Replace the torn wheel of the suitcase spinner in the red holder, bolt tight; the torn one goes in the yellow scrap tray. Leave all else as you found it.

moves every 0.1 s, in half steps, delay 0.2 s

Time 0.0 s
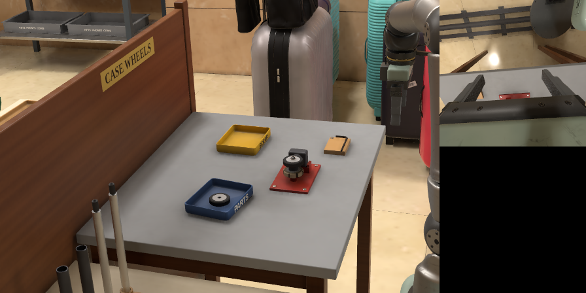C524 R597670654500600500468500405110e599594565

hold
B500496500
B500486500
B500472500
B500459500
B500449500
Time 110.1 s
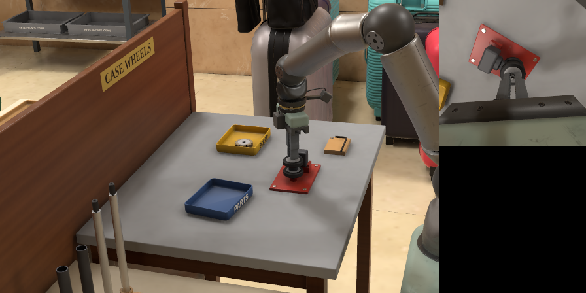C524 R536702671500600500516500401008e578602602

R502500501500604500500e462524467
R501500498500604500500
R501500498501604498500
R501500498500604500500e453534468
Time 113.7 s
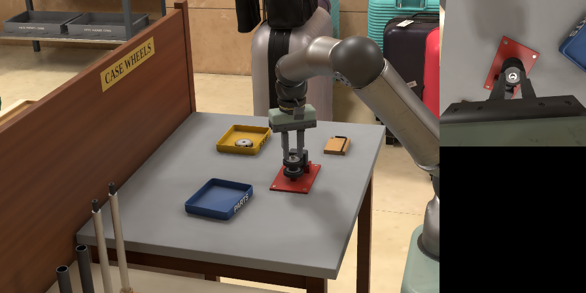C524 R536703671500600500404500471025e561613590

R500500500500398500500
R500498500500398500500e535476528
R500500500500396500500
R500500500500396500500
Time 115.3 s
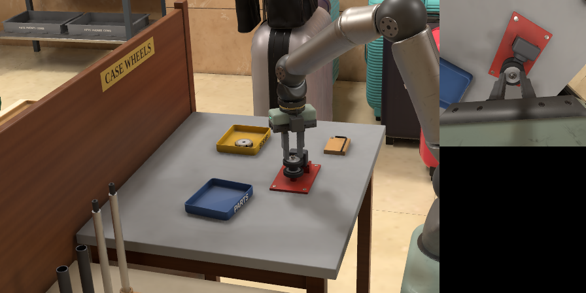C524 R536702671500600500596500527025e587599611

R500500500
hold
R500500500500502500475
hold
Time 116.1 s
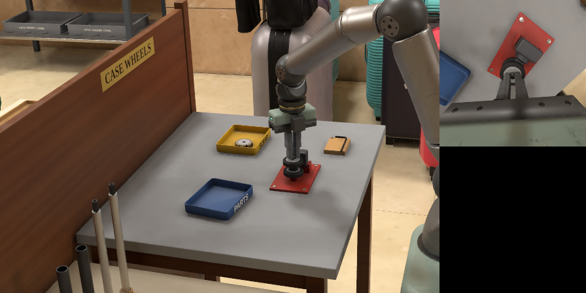C524 R536702671500600500594500533008e587599611

R500502500500584500500
R500502500500602500500
R500502500500604500500
R500502500500604500500e481508481
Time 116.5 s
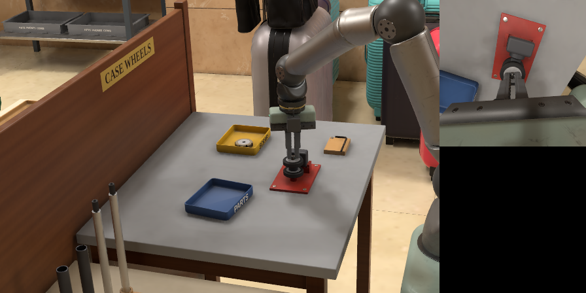C524 R536702671500600500600500490008e586600609

R502502501500604500500
R502502501500604500500
R502502501498604499500e473510479
R502502501498604499500
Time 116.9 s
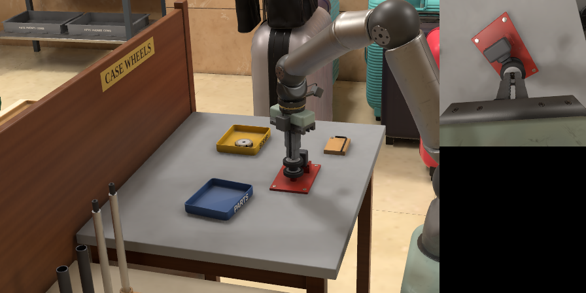C524 R536702671500600501562501421008e582601606

R502502501501604498500
R502502501501604498500e465518470
R503502499500604500500
R503502499500604500500e462524469
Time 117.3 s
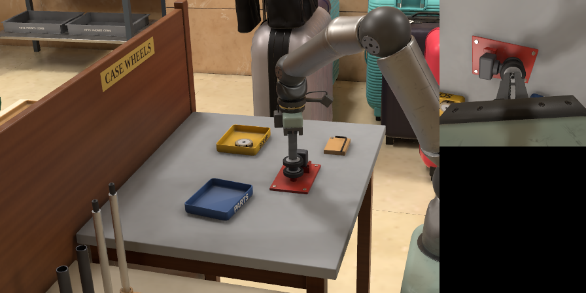C524 R536702671500600500486500401008e577603601

R503502499498604499500
R501502498498604499500e453532468
R501502498500604500500
R501502498501604498500
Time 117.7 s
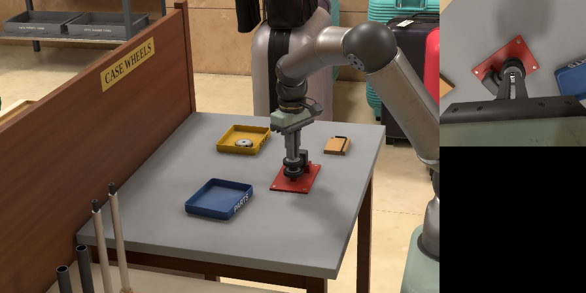C524 R536702671500600500425500434008e569608594

R501502498498604499500e453544470
R501502498498604499500
R501502498500604500500
R501502498500604500500e457548478
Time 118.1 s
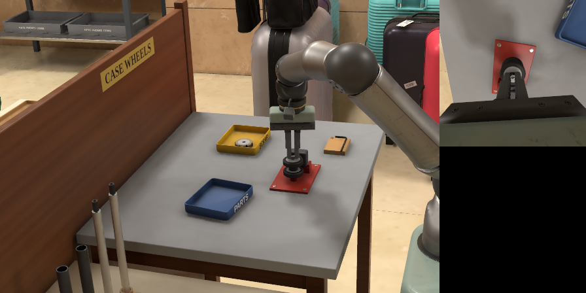C524 R536702671500600500402500518008e558616588

R501502498500604500500
R501502498500604500500e459552485
R500502500500604500500
R500502500500604500500e463552490
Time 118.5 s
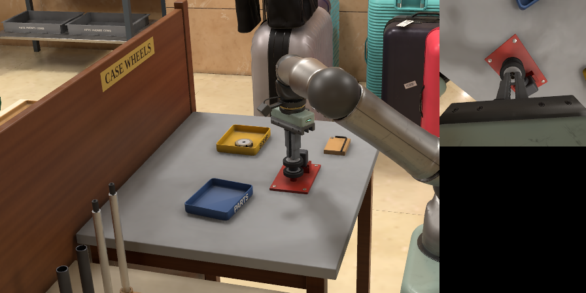C524 R536703671500600501445499583008e549626583

R498502499500596500500
R498502499500560500500
hold
hold
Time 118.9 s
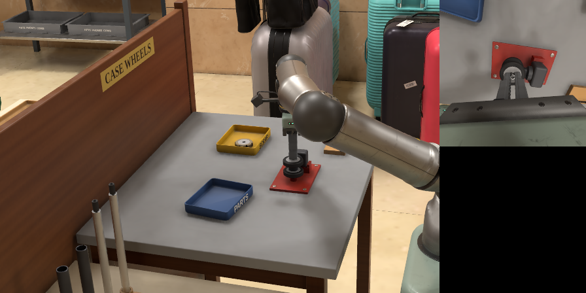C524 R536703671500600500515500599008e541637581

hold
R498500499500500500517
hold
R500502500
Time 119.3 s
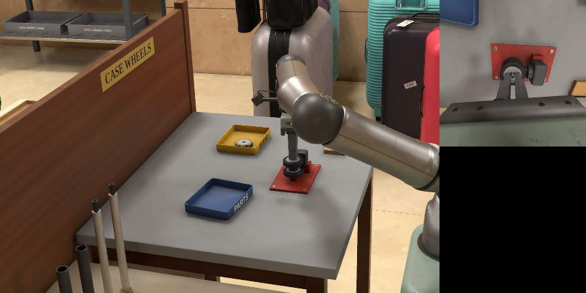C524 R536702671500600500519499598009e541638581

hold
R500500500500476500500
R500500500500436500500e517474505
R502500501500410500500
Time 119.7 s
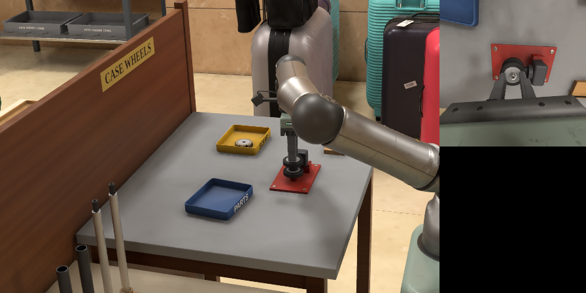C524 R536703671500600501516499599025e541638580

R500500500500402500500
R500498500500402500500e532456512
R500500500500402500500
R500500500501402498500
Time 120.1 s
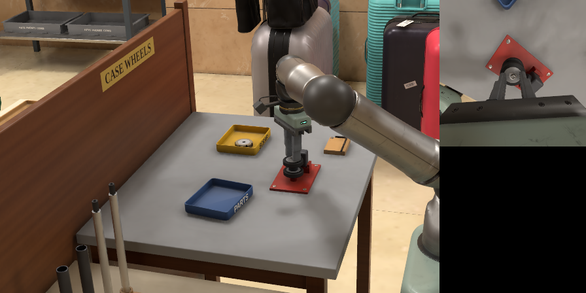C524 R536703671500600500451500587025e547630582

R502500501500402500500e538458518
R500500500500402500500
R500500500500402500500
R500498500500402500500e540460525
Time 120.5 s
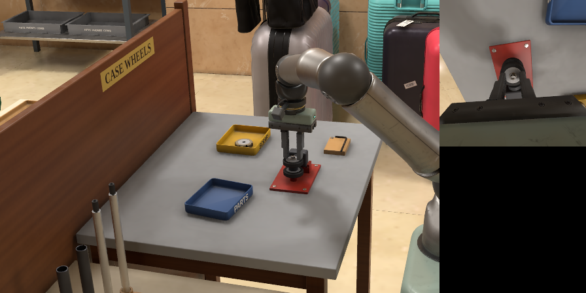C524 R536703671500600500407500538025e554620585

R500500500500402500500
R500500500501402498500
R500500500500402500500e538472527
R500500500500402500500
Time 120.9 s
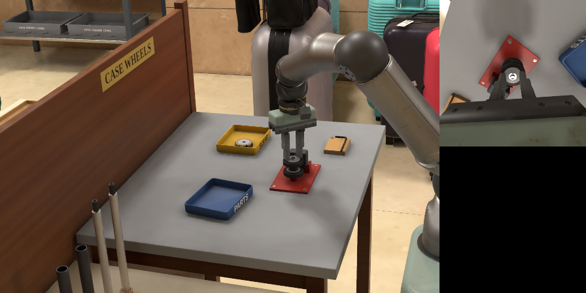C524 R536703671500600500411500455025e564611591

R500500500500402500500
R500498500500402500500e533480527
R500500500500402500500
R500500500500402500500
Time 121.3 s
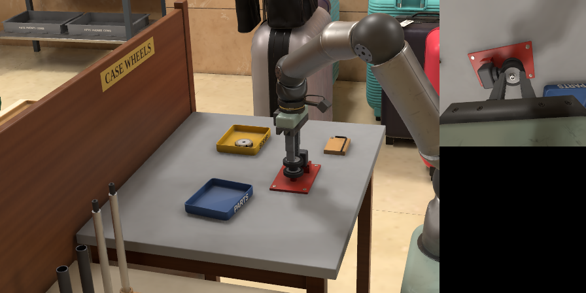C524 R536703671500600500467500406025e573605598

R501500503500404500500e524488522
R500500500500404500500
R498500499500406500500
R500498500500428500500
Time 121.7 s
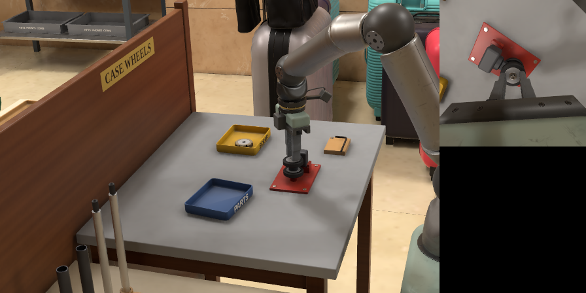C524 R536703671500600500541500409025e579602604

R500500500500464500500
R500500500500488500500
hold
hold
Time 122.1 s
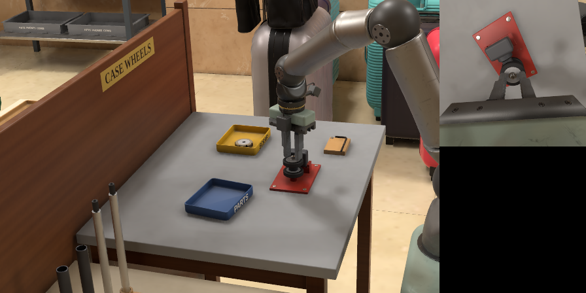C524 R536703671500600500576500435025e583601607

R500500500500500500475
hold
hold
R500502500
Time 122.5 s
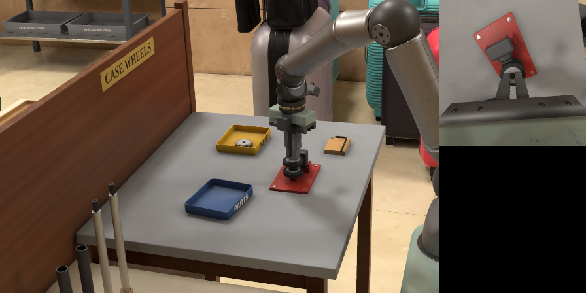C524 R536703671500600500576500435010e583601607

R500502500502508501500
R500502500502546501500e488504486
R500502500500586500500
R500502500500604500500
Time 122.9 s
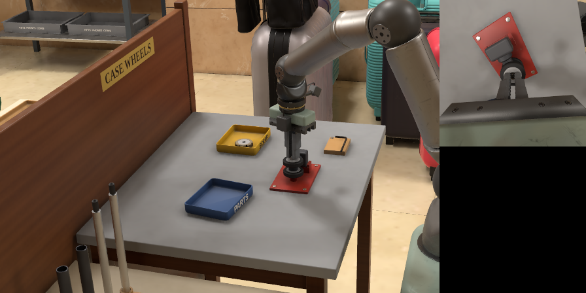C524 R536702671500600500571500430008e583601607

R500502500500608500500e471514474
R500502500500608500500
R500502500500608500500e465518470
R500502500500608500500
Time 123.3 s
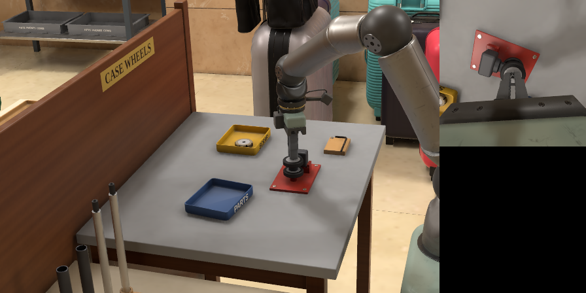C524 R536702671500600500501500400008e578603602

R500502500500608500500e458526466
R500502500500608500500
R500502500500608500500
R500502500500608500500e454538466
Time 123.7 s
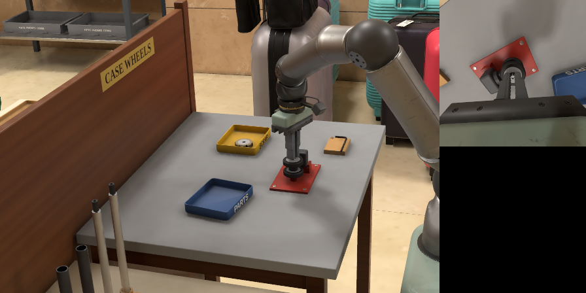C524 R536703671500600500427500432008e570607595

R500502500500606500500
R500502500500606500500e451546470
R500502500500606500500
R500502500500606500500
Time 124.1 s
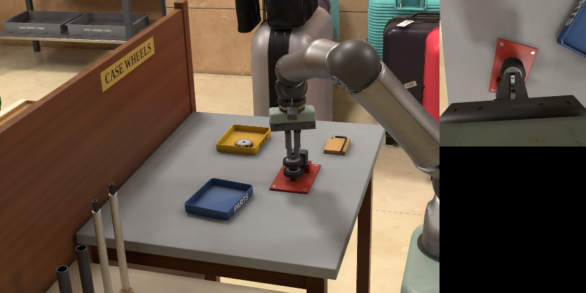C524 R536703671500600500400500508008e560615589

R500502500500606500500e457552478
R500502500500608500500
R500502500500600500500
R500502500500560500500
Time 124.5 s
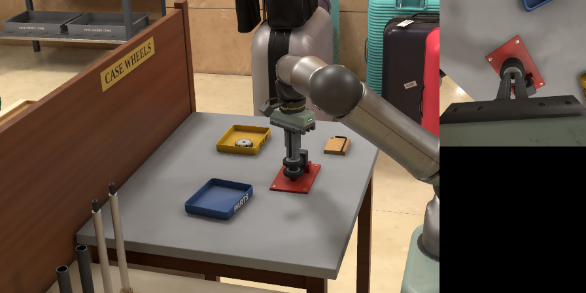C524 R536703671500600500438500579008e550626584

R500502500500520500500
hold
hold
R500502500500500500514
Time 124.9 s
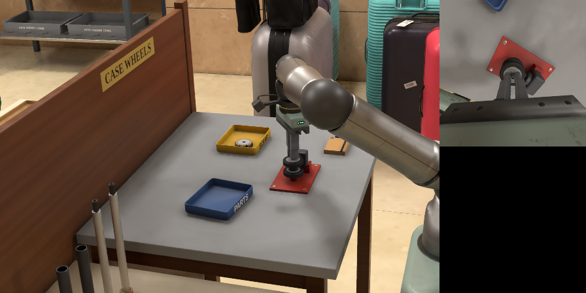C524 R536703671500600500472500596008e545632582

hold
hold
hold
R502490501500494500500e498500499
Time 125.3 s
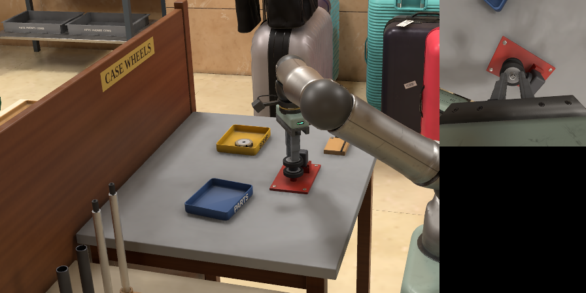C524 R536703671500600500472500596022e545632582

R506476506500484500500
R515474517500462500500
R531482535500430500500
R539492544500408500500
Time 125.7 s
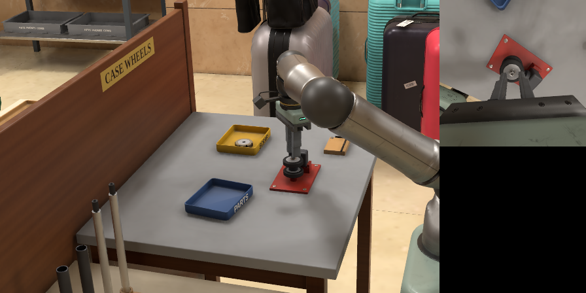C524 R537700672500600500463500593022e546631582

R539498544501400498500e540450553
R534502538501398498500e541456549
R532504538500396500500e545458550
R533504536500396500500e547460551
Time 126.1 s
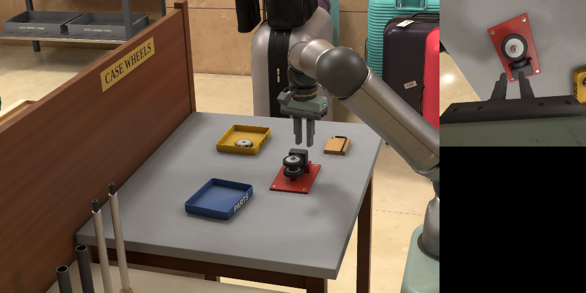C524 R545698681501600500412501547022e554620592

R530506532500396500500e546464548
R528508532500396500500e544468547
R528508532500396500500e544474546
R528506532500396500500e541480542
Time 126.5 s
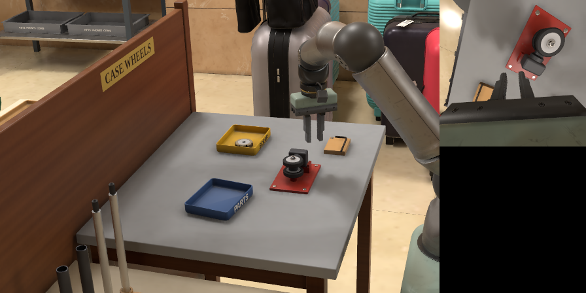C524 R551699688500600500402500478022e564611604

R528506532502396501500e537484541
R528508532502396501500e533486540
R528510530500394500500e529490541
R528510532501394498500e527494540
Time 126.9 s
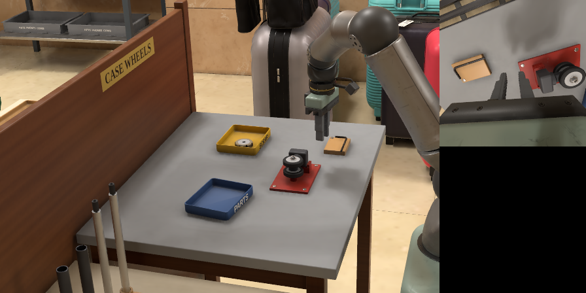C524 R558701696500600500457500410022e574606614

R529512534501396498500e525498540
R531514535500398500500e523500539
R534514538500396500500e521502540
R534516538500402500500e519504540
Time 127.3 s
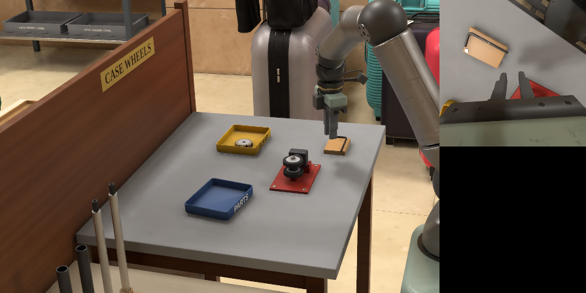C524 R565704703501600500536500407022e580604623

R533520536500414500500e515506538
R526522529500432500500e511508533
R517520520502454501500e505506523
R509514511502474501500
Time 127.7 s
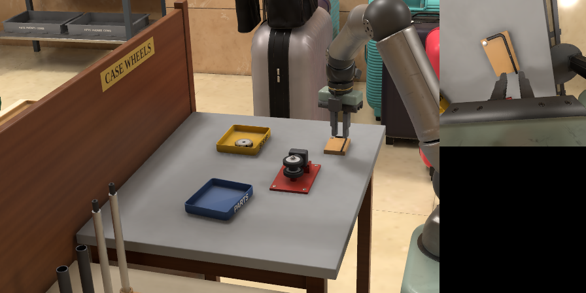C524 R572708711500600500588500452022e584605632

R503506503500490500500
hold
hold
R500512500500500500500
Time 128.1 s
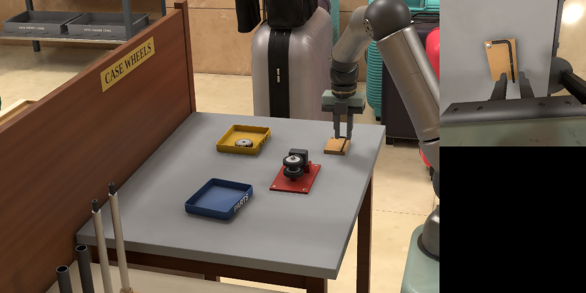C524 R574710713500600500595500468022e585606635

R500524500500498500500
R500528500
R500524500
R500518500
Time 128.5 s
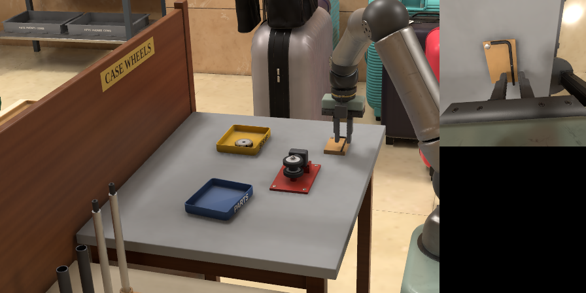C524 R574714713500600500595500469022e584607636

R500512500
R500506500
hold
R500502500500500500478
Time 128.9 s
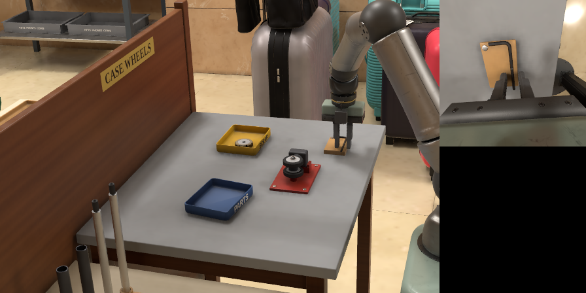C524 R574717713500600500595500469022e583609638

hold
hold
hold
hold
